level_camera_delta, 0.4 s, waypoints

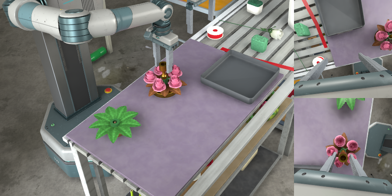R 1 952 1249, 0 100 0, -70 0 72, 54. L 174 906 1481, 0 100 0, -73 0 -68, 128. Base. Camera 1086, -5 67 74, 100 7 0

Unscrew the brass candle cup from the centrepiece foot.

R500502500500487500471 L500500500500500500500 B500500500
